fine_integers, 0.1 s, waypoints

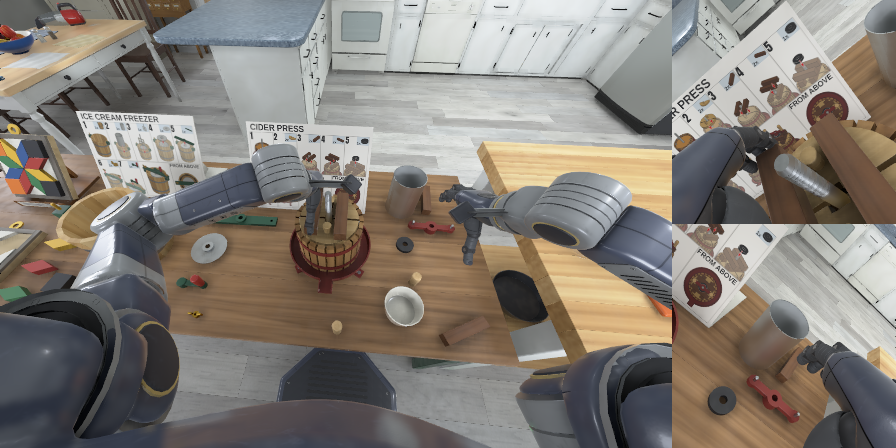R 402 -225 264, 0 0 -100, 100 9 0, 96, tips 15 -33 109, 21 127 109, 5 127 111, -13 128 107, -30 123 86. L 452 89 245, 0 -1 -100, -100 0 0, 96, tips 15 24 117, 21 -117 118, 4 -117 120, -12 -109 120, -28 -105 102. Base. Head 5 54. Camera 106 6 671, 58 5 -81, 9 -100 0
40173,-22528,26355,21186,23162,3,9600,1496,-3310,10902,2107,12680,10931,452,12748,11097,-1264,12800,10729,-3041,12314,8583,45194,8859,24531,22142,-22214,41,9600,1511,2369,11710,2127,-11749,11783,421,-11669,11984,-1242,-10862,12050,-2783,-10516,10168,0,0,0,876,9497

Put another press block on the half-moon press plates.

40174,-22478,26346,21370,23051,33,9600,1489,-3373,10797,2103,12724,11008,454,12761,11090,-1259,12817,10719,-3049,12314,8625,45239,8933,24591,22115,-22240,67,9600,1342,1175,12069,2056,-10117,12368,519,-10571,12282,-1250,-10859,12025,-2809,-10674,10120,3,-78,-2,855,9497
